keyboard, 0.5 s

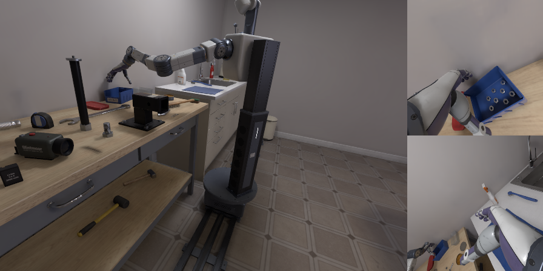R 107 -97 1791, -79 34 -52, -47 21 86, 96, tips 15 -12 123, 21 106 124, 4 106 125, -13 107 122, -28 104 102. L -561 221 1342, -2 99 -12, 99 0 -13, 96, tips 15 25 115, 21 -119 117, 4 -119 117, -13 -120 114, -28 -116 93. Base. Camera 1229, 3 39 92, 100 -8 0

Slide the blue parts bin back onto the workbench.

L> a3 s2 k1
